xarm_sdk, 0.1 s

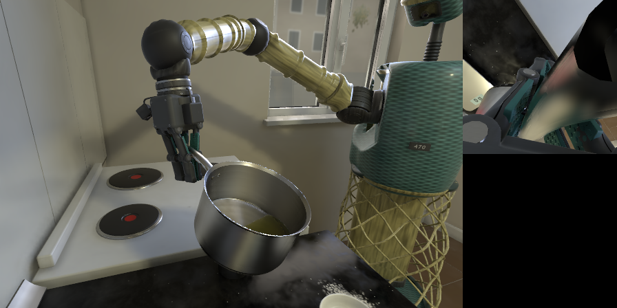R 864 -501 181, 5 17 -98, -99 13 -2, 3. Camera 1214 -228 361, -85 -43 -31, -46 89 1
arm.set_servo_cartesian([864.1, -501.0, 181.2, -178.6, 9.8, -97.1])
arm.set_gripper_position(21)

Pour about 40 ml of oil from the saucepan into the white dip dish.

arm.set_servo_cartesian([881.7, -460.2, 201.0, -178.5, 5.3, -92.5])
arm.set_gripper_position(0)
